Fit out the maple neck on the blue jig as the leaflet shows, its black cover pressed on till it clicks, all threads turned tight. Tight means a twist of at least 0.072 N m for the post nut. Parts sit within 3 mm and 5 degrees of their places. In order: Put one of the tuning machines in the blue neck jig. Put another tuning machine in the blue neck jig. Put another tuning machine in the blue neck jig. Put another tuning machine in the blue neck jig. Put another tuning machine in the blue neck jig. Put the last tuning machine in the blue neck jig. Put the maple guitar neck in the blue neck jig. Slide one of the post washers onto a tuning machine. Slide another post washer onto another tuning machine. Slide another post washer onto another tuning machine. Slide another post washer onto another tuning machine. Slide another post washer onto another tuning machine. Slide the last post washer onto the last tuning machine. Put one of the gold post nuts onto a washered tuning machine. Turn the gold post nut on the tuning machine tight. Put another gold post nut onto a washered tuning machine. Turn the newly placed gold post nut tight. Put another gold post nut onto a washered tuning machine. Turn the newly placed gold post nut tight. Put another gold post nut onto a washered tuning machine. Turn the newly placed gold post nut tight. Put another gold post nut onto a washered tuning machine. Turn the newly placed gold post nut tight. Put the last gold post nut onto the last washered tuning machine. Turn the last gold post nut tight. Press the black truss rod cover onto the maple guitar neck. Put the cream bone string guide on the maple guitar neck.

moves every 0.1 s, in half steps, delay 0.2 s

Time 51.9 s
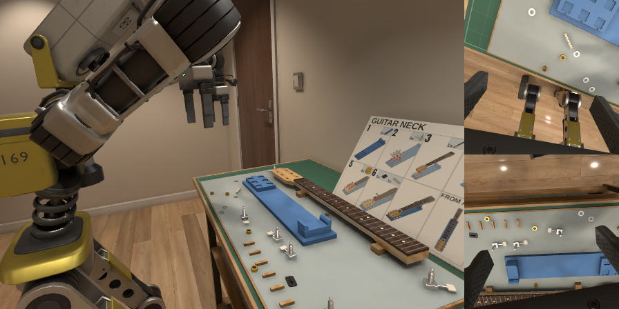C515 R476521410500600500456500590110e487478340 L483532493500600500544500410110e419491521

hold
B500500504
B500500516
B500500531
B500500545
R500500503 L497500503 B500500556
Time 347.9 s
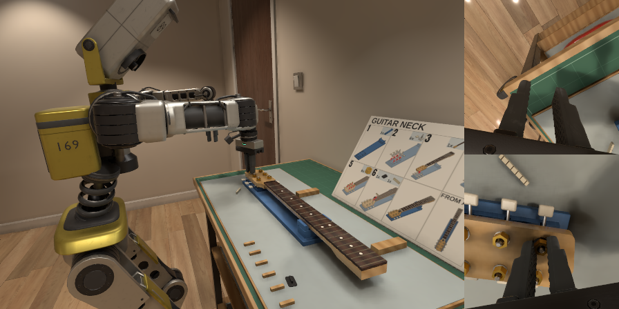C515 R510583496500600500442500581013e501518425 L472561552500600501587500451025e400508559

R500500500500614500500
R500500500500614500500
R500500500500612500500
R500500500500612500500
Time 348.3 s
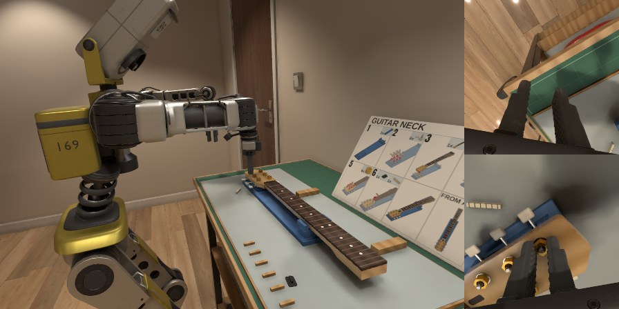C515 R510583496500600500519500598013e501518425 L472561552500600501587500451025e400508559

R500500500500614500500
R500500500499614499500
R500500500499614499500
R500500500500614500500
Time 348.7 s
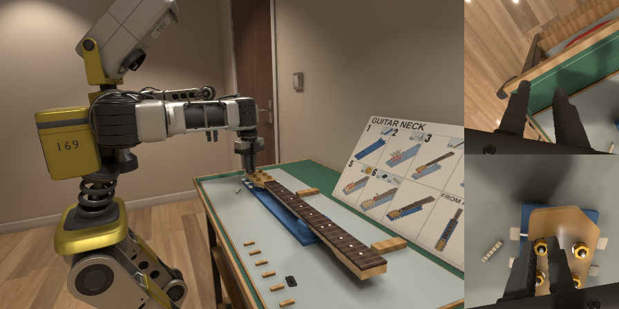C515 R510583496500600500588500548013e501518425 L472561552500600501587500451025e400508559

R500500500500614500500
R500500500500614500500
R500500500499614499500
R500500500499612499500
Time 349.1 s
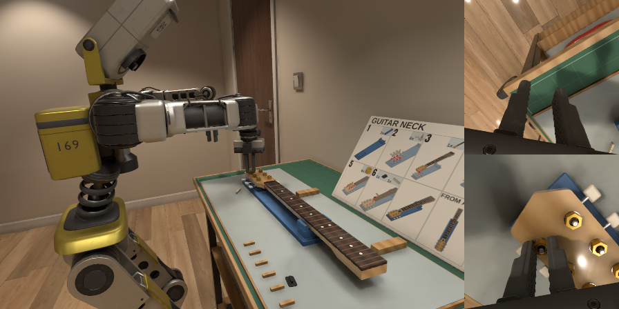C515 R510583496500600500593500464013e501517425 L472561552500600501587500451025e400508559

R500500500500612500500
R500500500500614500500
R500500500499614501500e499492501
R500500500499614501500
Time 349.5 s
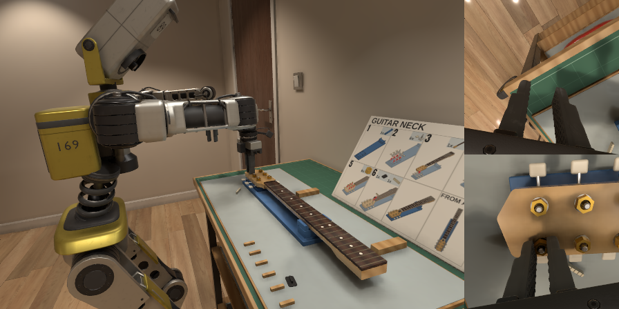C515 R510583496500600501532501405013e501517425 L472561552500600501587500451025e400508559

R500500500499614499500
R500500500499614499500
R500500500500614500500
R500500500500614500500
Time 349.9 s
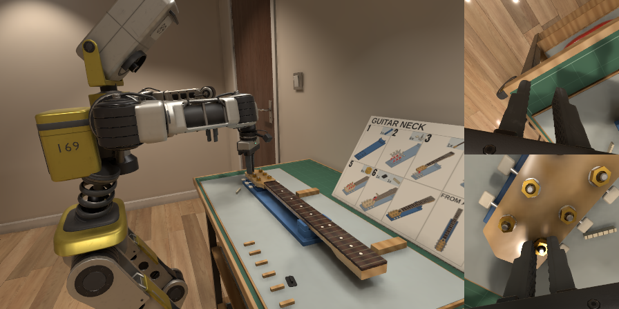C515 R510583496500600500448500415013e501516426 L472561552500600501587500451025e400509559

R500500500500610500500
R500500500500574500500
R500500500500528500500
hold
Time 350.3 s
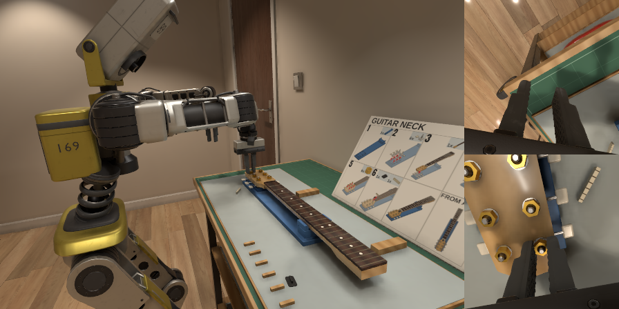C515 R510583496500600500402500480013e501515426 L472561552500600501587500451025e400509559

hold
R500500500500500500510
R500500500500500500508
hold
hold
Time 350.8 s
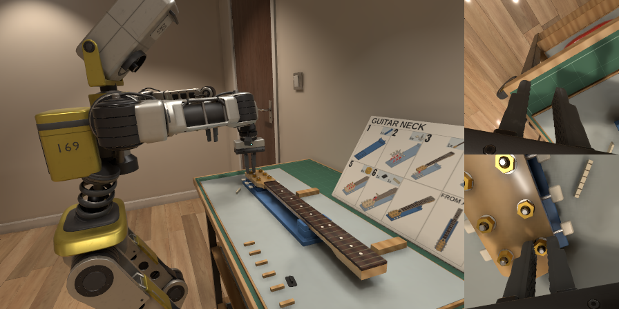C515 R510583496500600500401501486018e501515426 L472561552500600501587500451025e400509559

R500500500499482501500
R500500500499438501500
R500500500501402501500
R500500500501388501500
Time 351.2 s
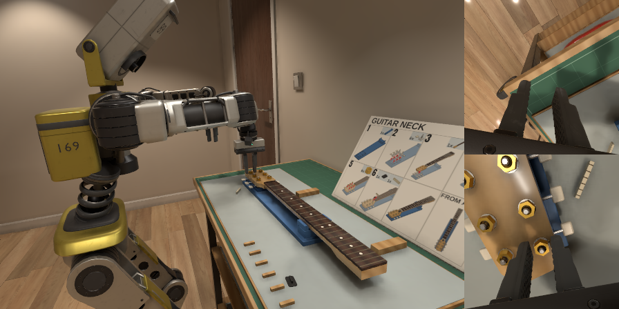C515 R510583496500600500402500480021e501515426 L472561552500600501587500451025e400509559

R500500500500386500500
R500500500501386499500
R500500500501386501500
R500500500500386500500
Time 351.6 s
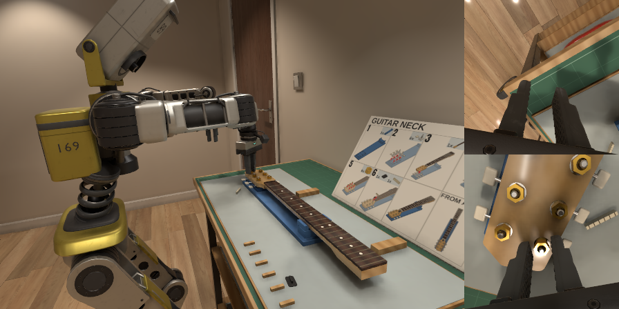C515 R510583496500600500447500415021e501516426 L472561552500600501587500451025e400509559

R500500500500386500500
R500500500500388500500
R500500500500388500500
R500498500501386501500
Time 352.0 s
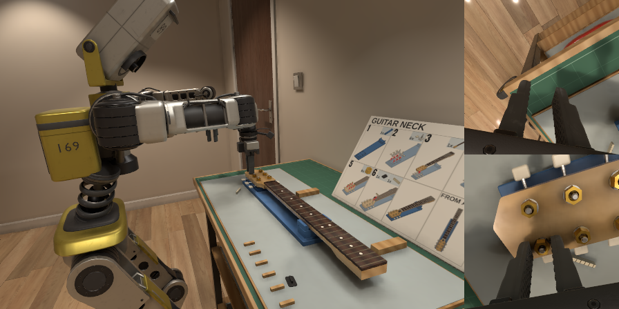C515 R510583496500600500531500405021e501517426 L472561552500600501587500451025e400509559

R500498500501386501500
R500500500500386500500
R500500500500386500500
R500500500501388501500
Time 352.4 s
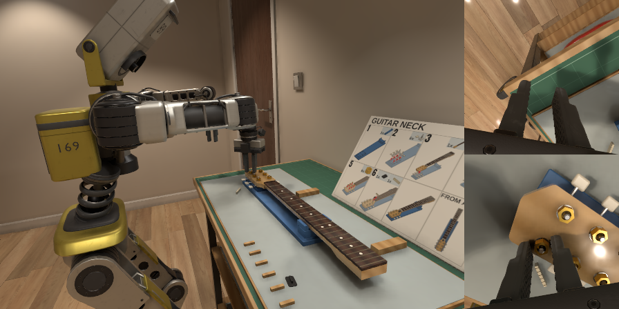C515 R510583496500600500593500462021e501517425 L472561552500600501587500451025e400509559

R500500500501388501500
R500500500500386500500
R500500500500386500500
R500498500500386500500
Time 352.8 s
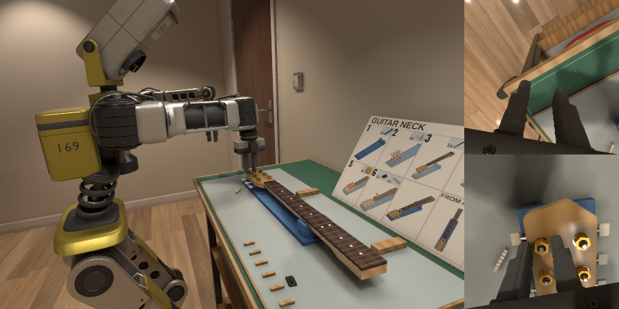C515 R510583496500600500589500546021e501518425 L472561552500600501587500451025e400509559

R500498500501386501500
R500500500501388501500
R500500500500388500500
R500500500500386500500
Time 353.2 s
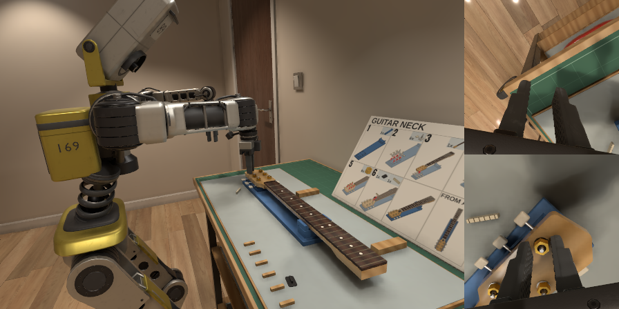C515 R510582496500600500521500598021e501518425 L472561552500600501587500451025e400509559

R500500500500404500500
R500500500500450500500
R500500500500486500500
hold
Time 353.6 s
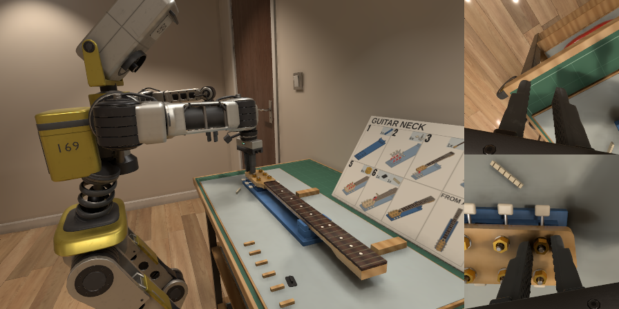C515 R510582496500600500443500582021e501518425 L472561552500600501587500451025e400509559

hold
R500500500500500500479
hold
hold
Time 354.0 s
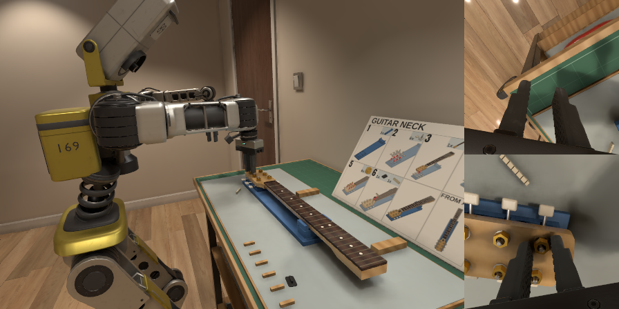C515 R510582496500600500438500578021e501518425 L472561552500600501587500451025e400509559

hold
R500500500500518500500
R500500500500564500500
R500500500500600500500
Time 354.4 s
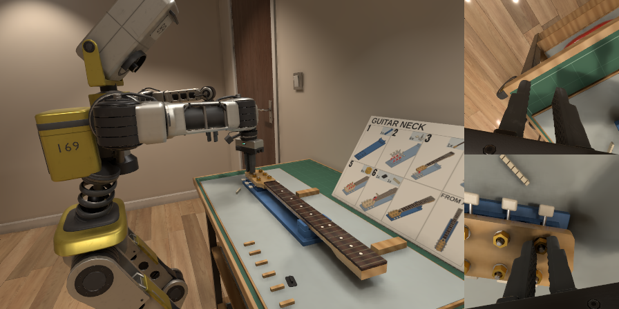C515 R510582496500600500439500579013e501518425 L472561552500600501587500451025e400509559

R500500500500610500500
R500500500500612500500
R500500500500614500500
R500500500500614500500
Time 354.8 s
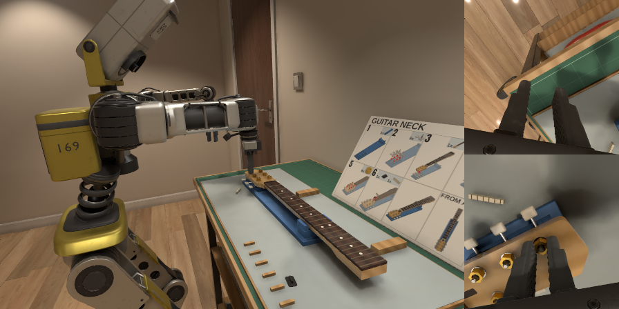C515 R510582496500600500508500600013e501518425 L472561552500600501587500451025e400509559

R500500500500614500500
R500500500500614500500
R500500500499612499500
R500500500499612499500
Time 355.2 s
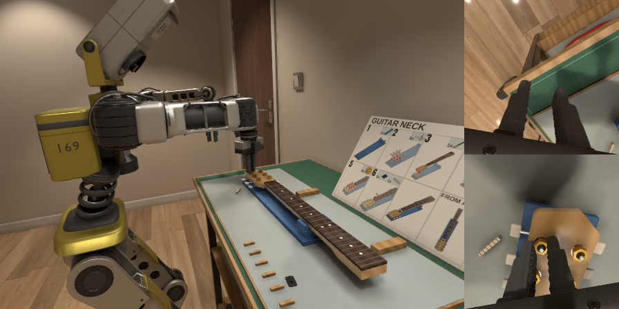C515 R510582496500600500582500557013e501518425 L472561552500600501587500451025e400509559

R500500500500614500500
R500500500500614500500e499492501
R500500500500614500500
R500500500500614500500
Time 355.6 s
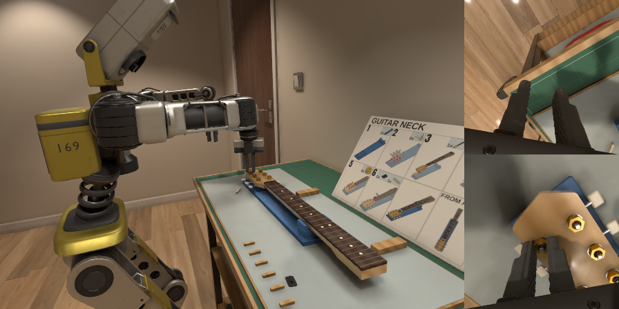C515 R510582496500600500597500474013e501518425 L472561552500600500587500451025e400509559

R500500500500614500500
R500500500499612501500
R500500500499612501500
R500500500499614499500
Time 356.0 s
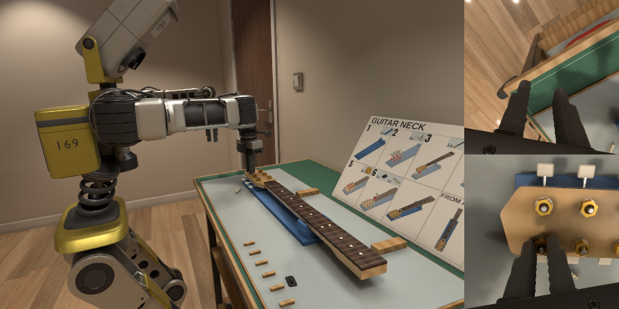C515 R510582496500600501542501409013e501516425 L472561552500600500587500451025e400507559

R500500500499614499500
R500500500500614500500
R500500500500614500500
R500500500500612500500
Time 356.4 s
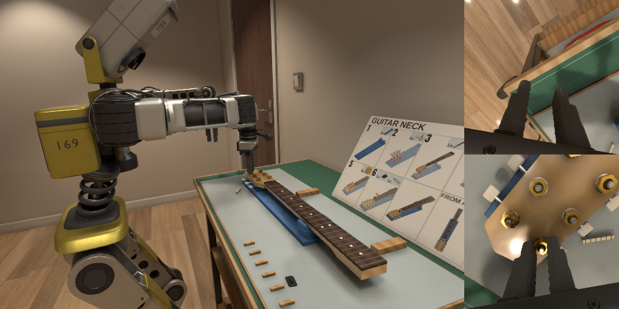C515 R510583496500600500458500409013e501516426 L472561552500600501587500451025e400507559

R500500500500612500500
R500500500500596500500
R500500500500552500500
hold
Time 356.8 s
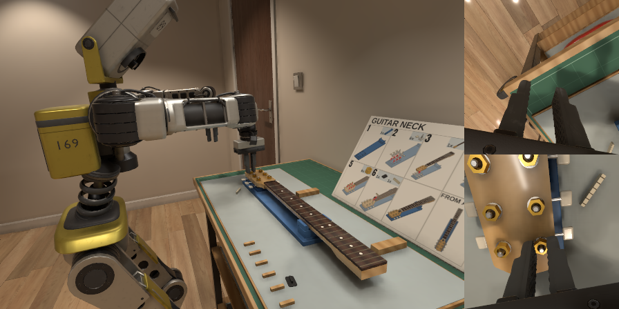C515 R510583496500600500404501472013e501516426 L472561552500600501587500451025e400507559

hold
R500500500500500500510
R500500500500500500508
R500500500500496500500
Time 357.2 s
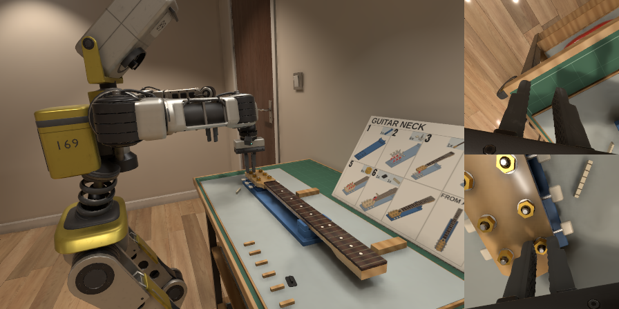C515 R510583496500600500401500485018e501516426 L472561552500600501587500451025e400507559

R500500500500462500500
R500500500501418501500
R500502500500396503500
R500500500500392500500
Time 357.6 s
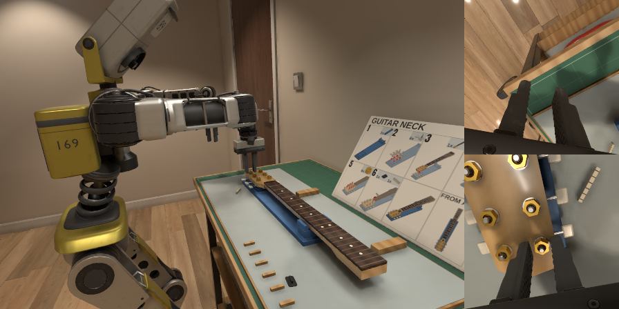C515 R510583496500600500406500465021e501516426 L472561552500600501587500451025e400507559

R499500501500392500500
R500500500500392500500
R500500500500390500500
R500500500500390500500
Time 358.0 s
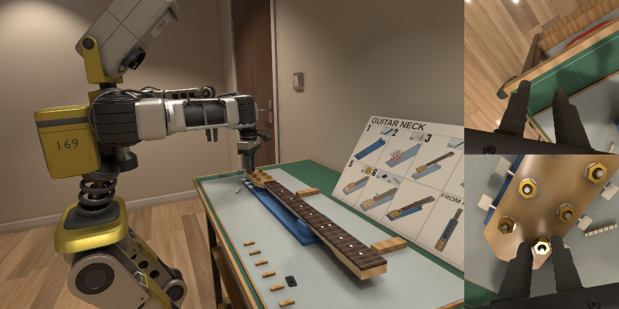C515 R510583496500600500463500407021e501516426 L472561552500600501587500451025e400507559

R500500500500392500500
R500500500501392501500
R500500500501392501500
R501502499501392499500
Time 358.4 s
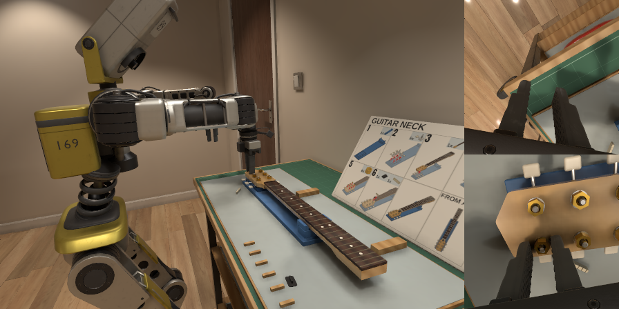C515 R510583496500600500544500410021e501517426 L472561552500600501587500451025e400507559

R500500500501390499500
R500500500500390500500
R500500500499392501500
R500500500501392501500
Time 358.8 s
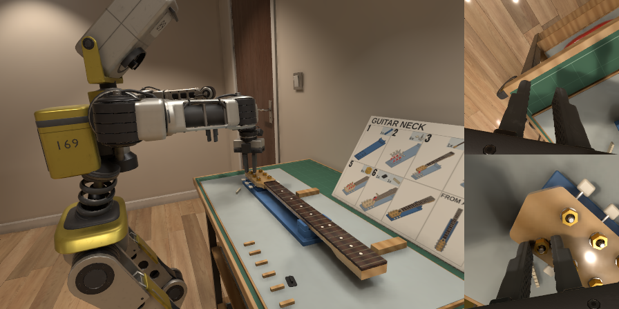C515 R510583496500600500596500473021e501517425 L472561552500600501587500451025e400507559

R499500501501390501500
R500500500500390500500
R500500500500392500500
R500500500500396500500
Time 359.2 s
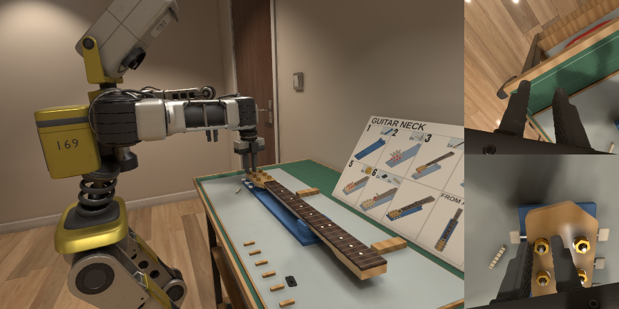C515 R510583496500600500584500554021e501517425 L472561552500600501587500451025e400507559

R500500500500428500500
R500500500500472500500
hold
hold
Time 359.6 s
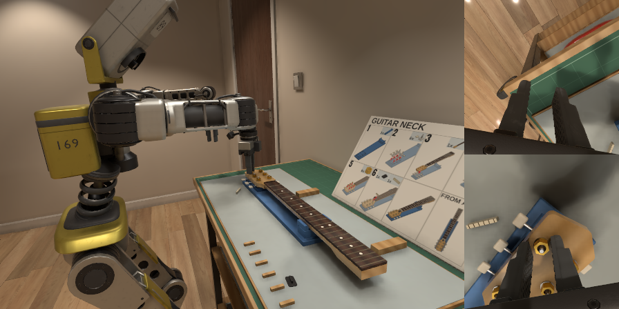C515 R510583496500600500537500593021e501517425 L472561552500600501587500451025e400507559

R500500500500500500479
hold
hold
hold
R500500500500518500500
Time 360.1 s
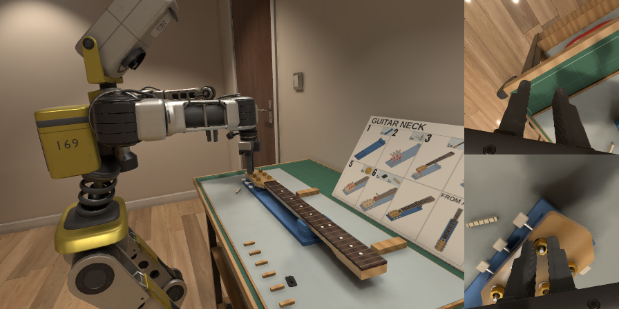C515 R510583496500600500536500593013e501517425 L472561552500600501587500451025e400507559

R500500500500562500500
R500500500500596500500
R500500500500606500500
R500500500500610500500
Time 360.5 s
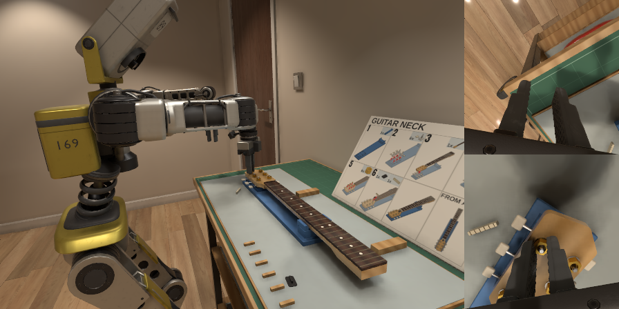C515 R510583496500600500556500583013e501517425 L472561552500600501587500451025e400507559

R500500500500610500500
R500500500500610500500
R500500500499610499500
R500500500499608499500
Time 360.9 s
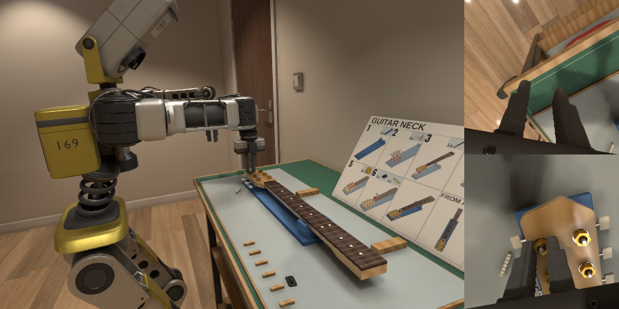C515 R510583496500600500599500515013e501517425 L472561552500600501587500451025e400507559

R500500500500608500500
R500500500500610500500
R500500500500610500500
R500500500499610499500
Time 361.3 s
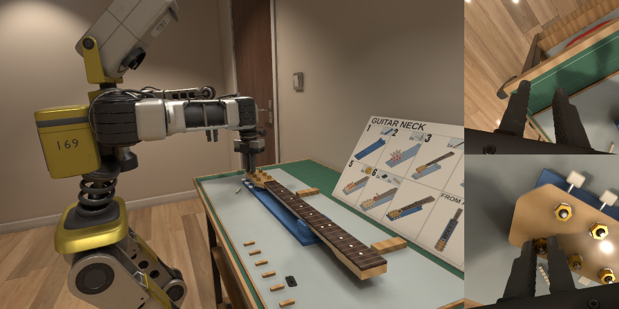C515 R510583496500600500577500437013e501517425 L472561552500600501587500451025e400507559

R500500500497610500500
R500500500499610501500e498492504
R500500500500610500500
R500500500500610500500
